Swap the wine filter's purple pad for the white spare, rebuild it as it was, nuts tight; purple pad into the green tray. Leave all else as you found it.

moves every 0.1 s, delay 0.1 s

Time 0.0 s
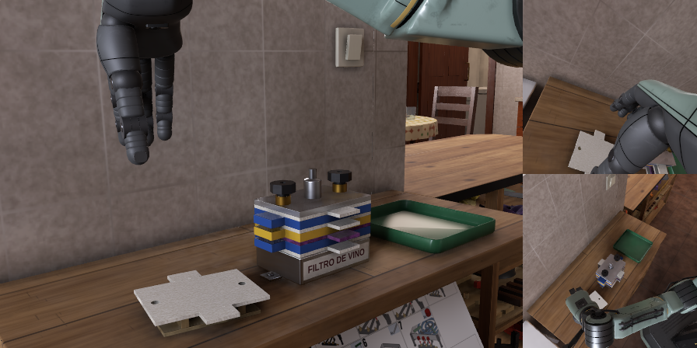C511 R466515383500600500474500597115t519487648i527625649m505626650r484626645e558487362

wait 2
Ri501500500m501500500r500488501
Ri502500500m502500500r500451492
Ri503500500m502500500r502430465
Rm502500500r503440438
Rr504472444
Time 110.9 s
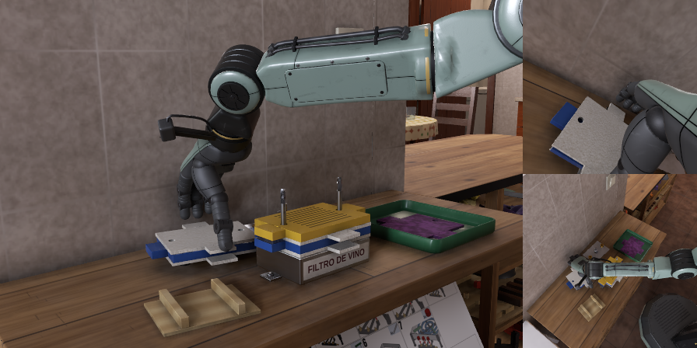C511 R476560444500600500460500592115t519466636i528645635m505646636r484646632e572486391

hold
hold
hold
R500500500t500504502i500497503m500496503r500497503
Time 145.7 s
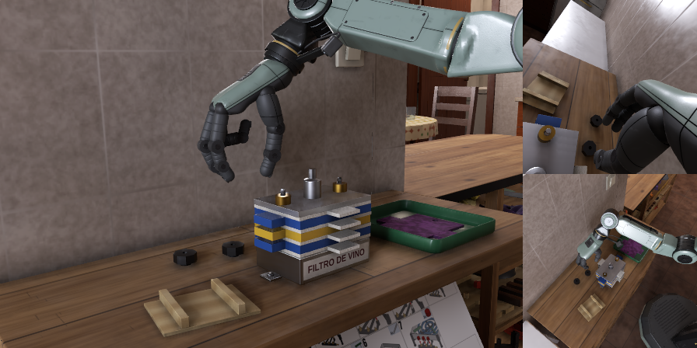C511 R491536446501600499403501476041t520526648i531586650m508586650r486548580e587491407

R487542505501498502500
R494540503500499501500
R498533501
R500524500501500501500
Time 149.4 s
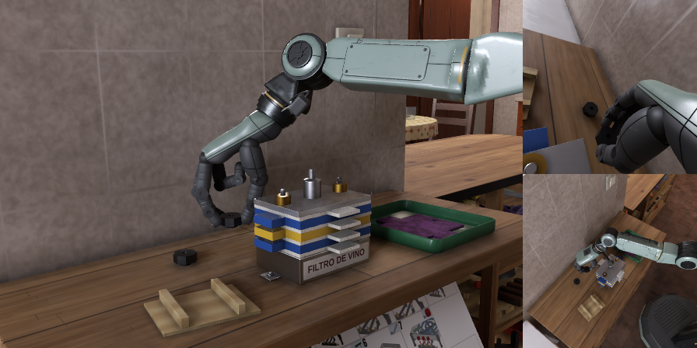C511 R486550448500600500401500513025t520535648i532580650m508579649r486549572e588494401

R503468500t503532488m499485494r500501497
R514466499500502500500t503531488
R526466499500503500500t503530489m500487494r500501498
R536468498500503499500t503528490i497484495m500487495r500502499
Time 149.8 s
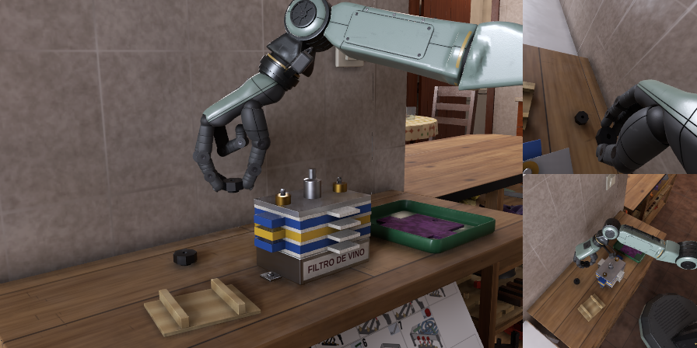C511 R488537448499600500401499515025t520535648i531580650m507578649r486550569e590495401

R542470498500503499500t502526491i498485495m500488495
R546477498499503499500t502525491
R549485498499504499500t502524492i498486496m500489496
R551493498499504499500
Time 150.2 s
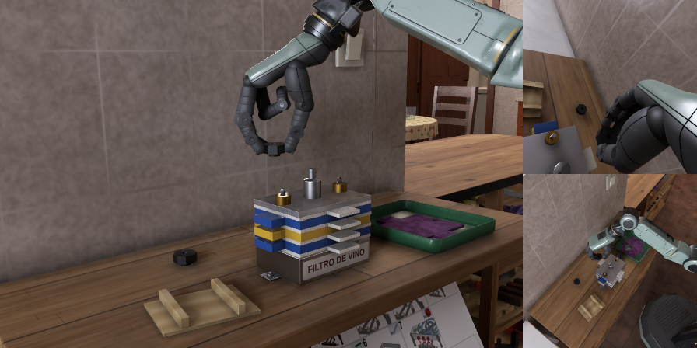C511 R509523446499600500402499520025t520535648i531579649m507578649r486552568e604502395

R549500498499504499500
R535513499
R519523499500501499500
R507522500t501520494i498488497m501491497
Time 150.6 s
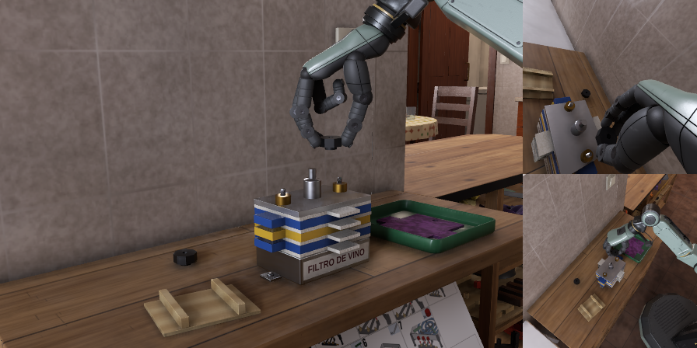C511 R526524444499600500403499525025t520535648i531579650m507578649r486552568e613507390

R501514501t501515496i498491498m501493498r500500499
R500507500
Rm500493497
hold
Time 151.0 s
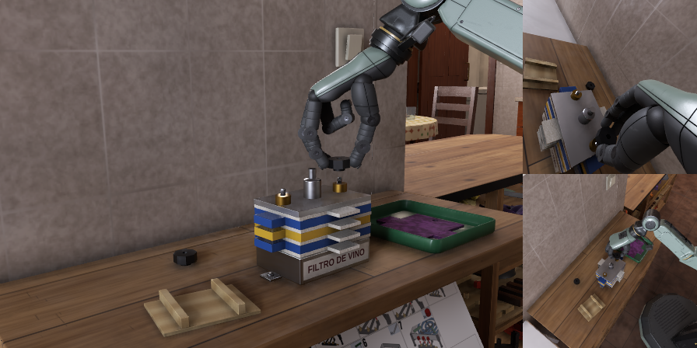C511 R527531444500600500403500525026t520534648i531580650m508579650r486552567e616508388

hold
R500504500t501517495i498490497
R500508501t501518495m500492497
R500509501i498489497r500500501
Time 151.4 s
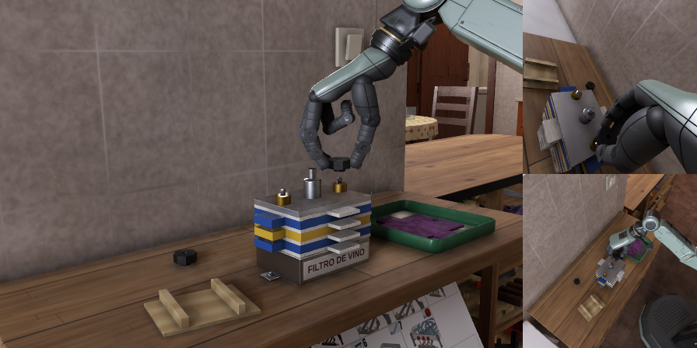C511 R528532444500600500403500525026t520534648i531580650m508579649r486552567e617508387

R500508500500503500500t502519495
R500505500500515500500t502519494
R500501499500527500500t502521494i498488497m500491497
R500500499500532500500t503526492i498487496m500489496
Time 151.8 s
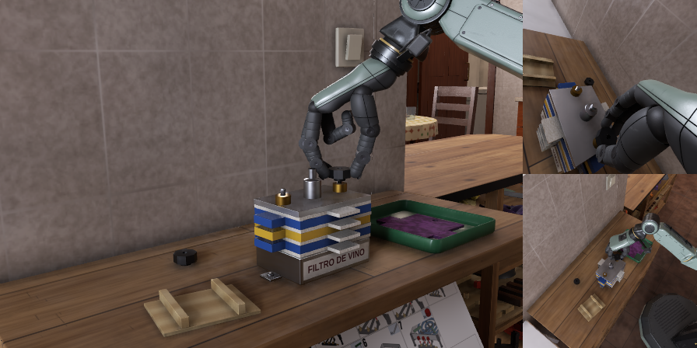C511 R528535444500600500406500534026t519534648i531579650m508579649r486552568e618508385

R500501499500533500500t504529490i498485495m500488495
R500501500501534500500t504528490
R500500500501534500500
R499500500500535499500
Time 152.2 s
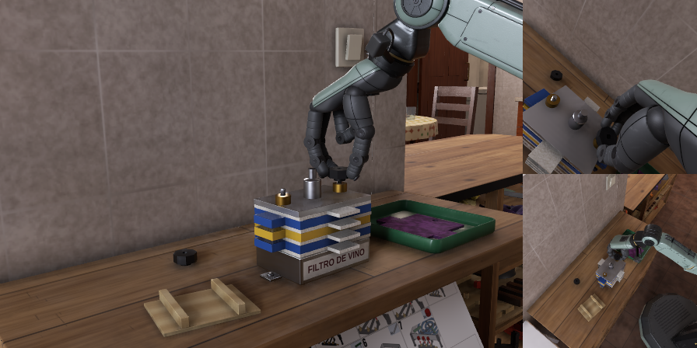C511 R528535444499600500434500576025t519534648i531579649m508579649r486552568e618509381

R499500500500536499500
R499500500500536500500
R499500500500538500500t505527491
R499500500500540499500
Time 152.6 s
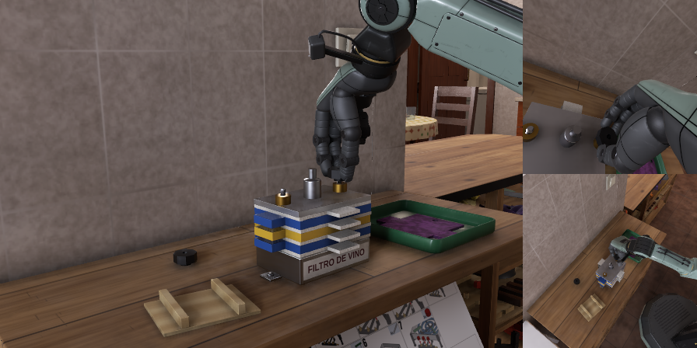C511 R527535444499600500483500599025t518535648i531579649m508579649r486552568e611508381

R499500500500533499500
R500500500499517499500t504526492i497486496m499489496
hold
Rt505525492
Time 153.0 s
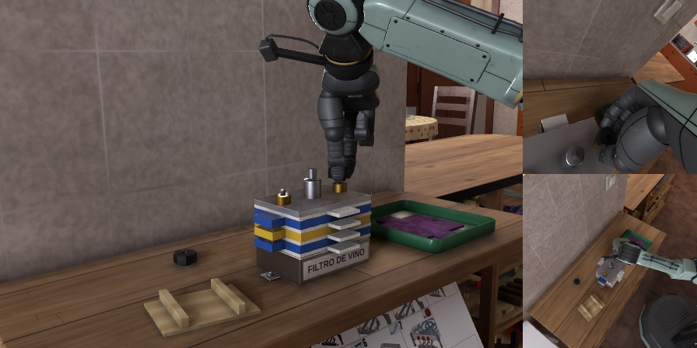C511 R527535444500600501528500596025t519535648i531579649m508579649r486552568e600504383

R500500500500500500500t504519494i498489497m500492497r500500499
Rt503516495i498490497m501494498
hold
Rt502509498i499494499m500496499
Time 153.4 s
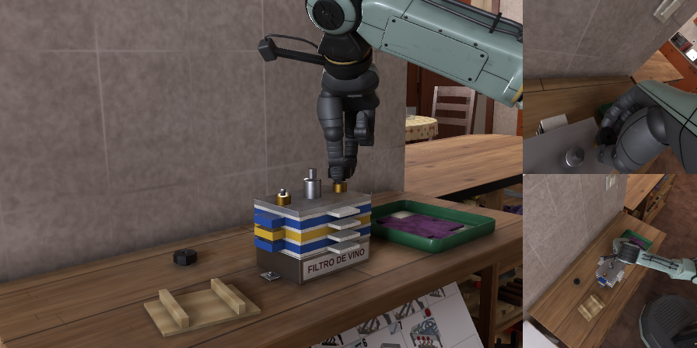C511 R527535444500600500529500596026t520534648i531579650m508579649r486552567e599503383

Rt500501500i500499500m499499500r500500501
R499499500500499500500t499500500i500501500m499500500
Rt500500499m500501500
Rt500500499i500501500
R500500500500499500500t500499500i500501500m500501500
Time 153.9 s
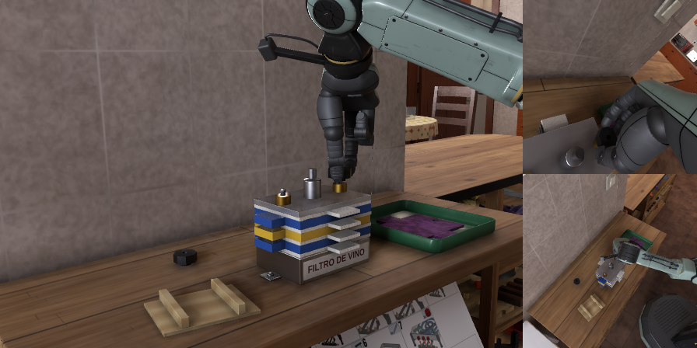C511 R527535444500600500528500596029t519532648i531581650m507580650r486552568e599504383

R500500500500491500500t500496501i500504500m500505500
R500500500499475500500t500493501i500506500m501507500r500498505
R501500500500463500500t500495500i500504500m501507499r500499506
R502500500500461500500m501502500r500499506
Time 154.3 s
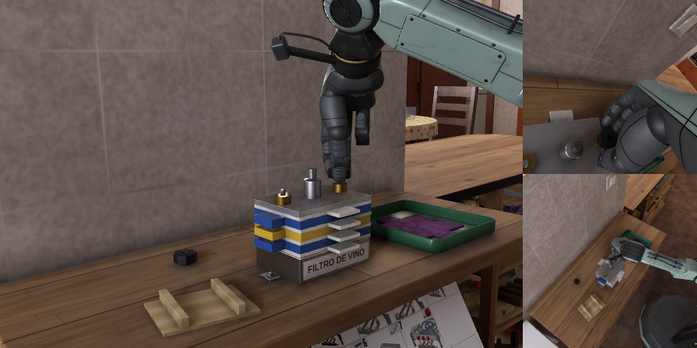C511 R527535444500600499502501600039t519527649i531586650m508586650r486550570e604505382

R502500500500463501500r500499506
R501500500500464501500r500498505
R500500500500465501500r500498505
R500500500500466501500
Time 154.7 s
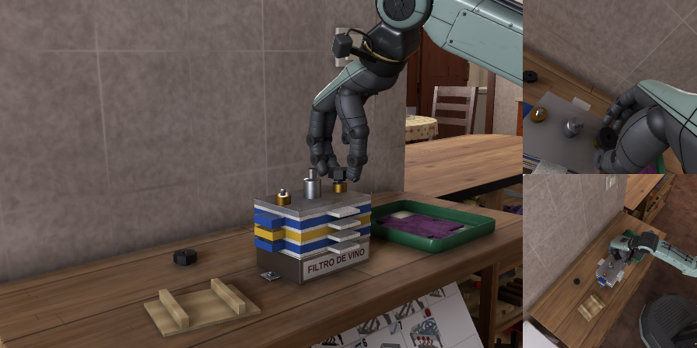C511 R527535444501600500448500585042t519526648i531586650m508587650r486549578e615509381

R501500501500466501500
R501500501500467500500
R497500500500471500500
R486501497499484501500
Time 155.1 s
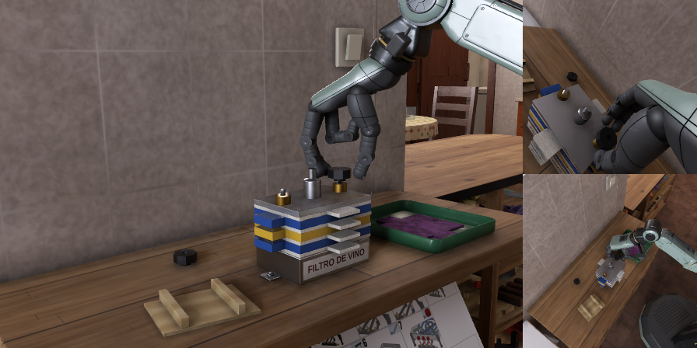C511 R527535444500600501413500549042t519526648i531586650m508587650r486548580e619509383

R477502495
R477501497500500500500t501502500
R480501504t501508500
R484501512t499510500
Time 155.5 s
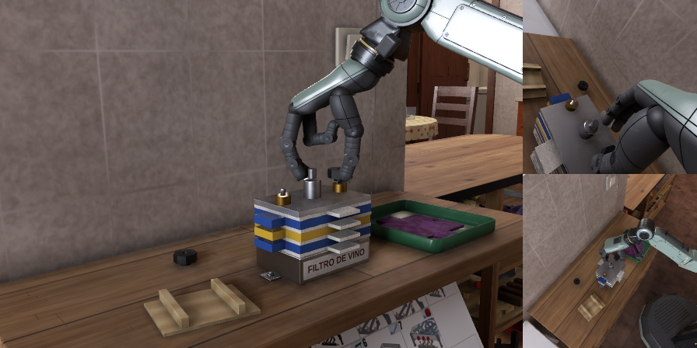C511 R519535443500600500409500541049t522518649i531586650m508587650r486548580e614507386

R490501518t496511499
R500500521t493509499
R509500520t490503499
R516501514t490497500
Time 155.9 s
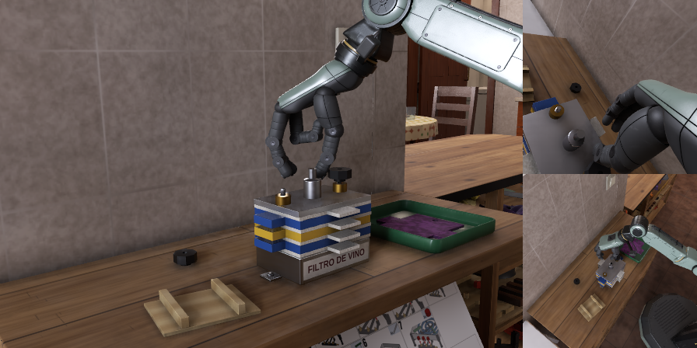C511 R516535450500600500409500542032t524535648i531586650m508587650r486548580e609506390

R520502505t493493501
R520502496t496490502
R516502489t499487502
R510502484t503487502
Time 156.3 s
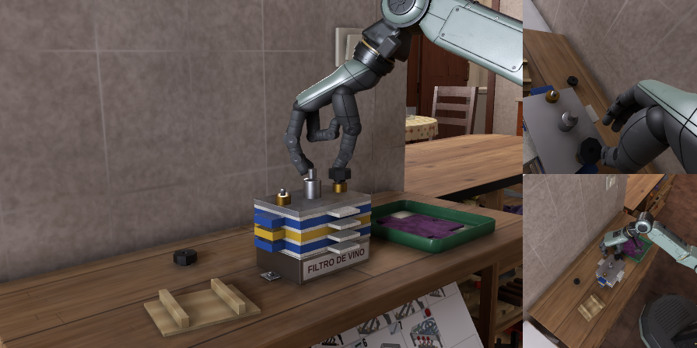C511 R524535451500600500409499541036t511531648i531586650m508587650r486548580e614507389

R502502481t507489501
R494501481t509494501
R487500486t510500501
R482501494t508505500
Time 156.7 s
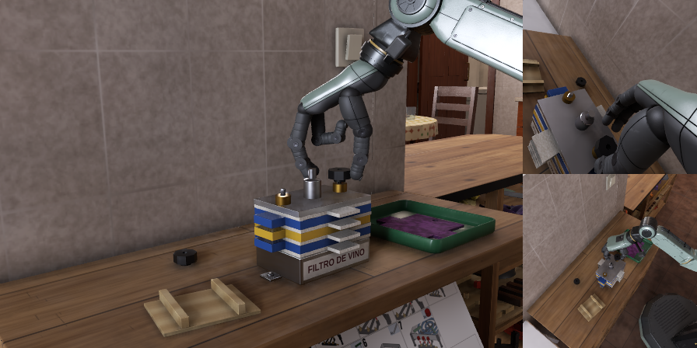C511 R523535444500600500409500541051t516517649i531586650m508587650r486548580e616508386

R482501503t506508500
R485500511t503511499
R491500516t499512499
R499500520t495512499
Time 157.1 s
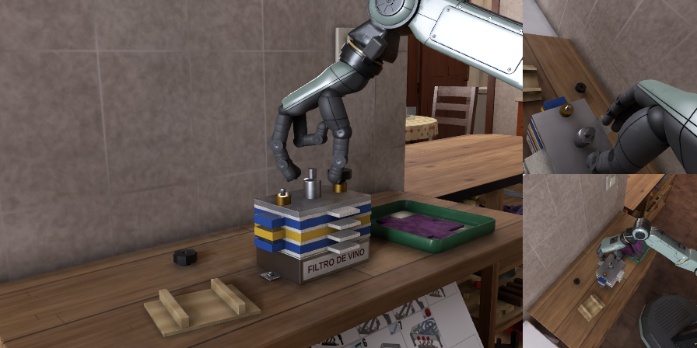C511 R516536445500600500409500541047t529520649i531586650m508587650r486548580e611506388

R507500520t492508499
R516501515t490501500
R521502507t489495501
R521503498t490489502
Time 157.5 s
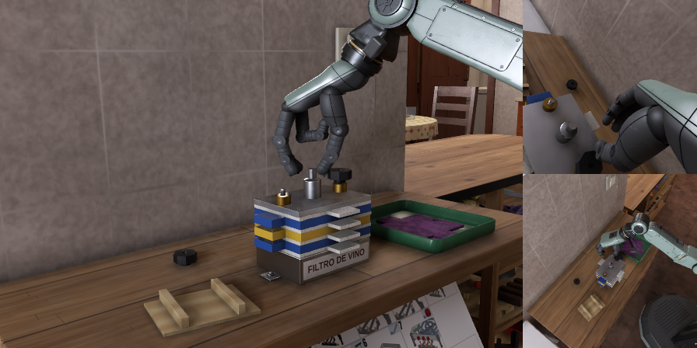C511 R520535452500600500409500542028t521540646i531586650m508587650r486548580e611506391

R517503488t494485502
R510503482t499484502
R502502480t504487502
R494502481t508492501
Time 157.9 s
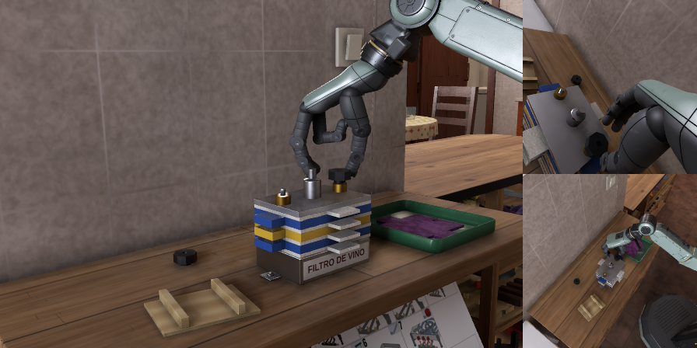C511 R525536448500600500409500541043t509524648i531586650m508587650r486548580e615508387

R487501486t510498501
R482501494t510504500
R482500503t508508500
R485500511t504511500
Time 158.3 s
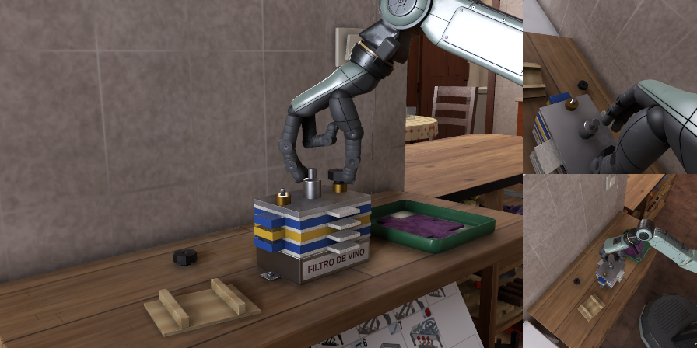C511 R519536443500600500409500541053t521514649i531586650m508587650r486548580e614508386

R490500517t500513499
R499500520t495513499
R508500520t493509499
R516501515t490502500
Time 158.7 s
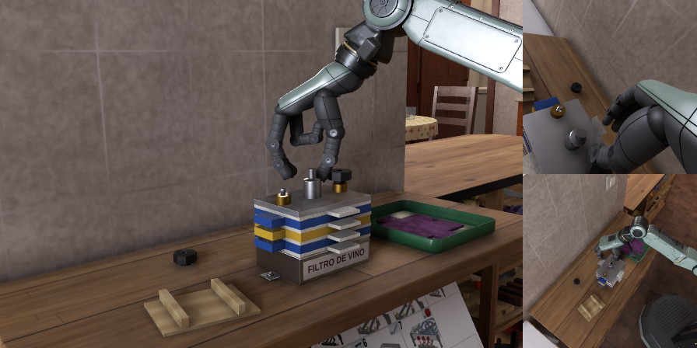C511 R516536449500600500409500542035t530532648i531586650m508587650r486548580e609506390

R521502507t488495501
R521503498t490490502
R517503488t493485502
R510503482t499484502
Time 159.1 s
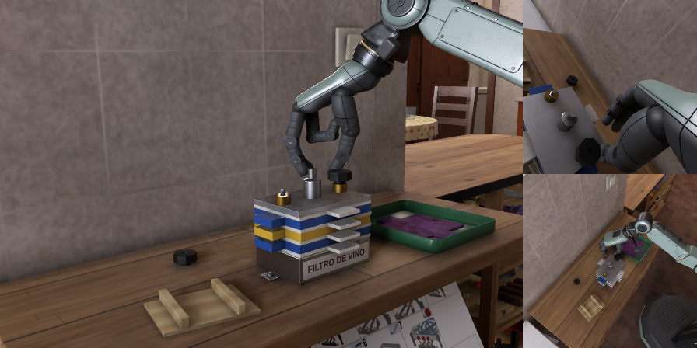C511 R523536452500600500409499542031t514537647i531586650m508587650r486548580e613507390

R503502480t504486502
R494502481t508492502
R487501486t510498501
R482501494t510503501
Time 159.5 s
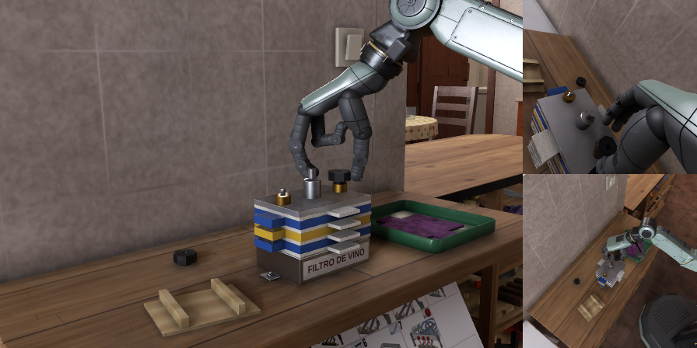C511 R522536443500600500409500541052t515515649i531586650m508587650r486548580e615508385

R481500503t508508500
R485500511t504511499
R491500516t500513499
R499500520t495513498
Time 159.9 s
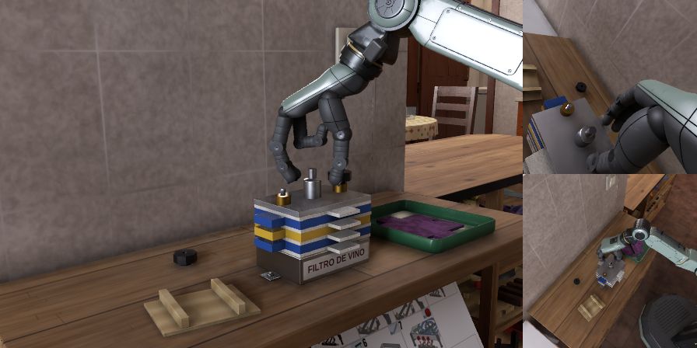C511 R516536446500600500409500541046t530521649i531586650m508587650r486548580e610506389

R507500520t493509499
R516501516t490502500
R521502508t488496501
R521503497t489490502
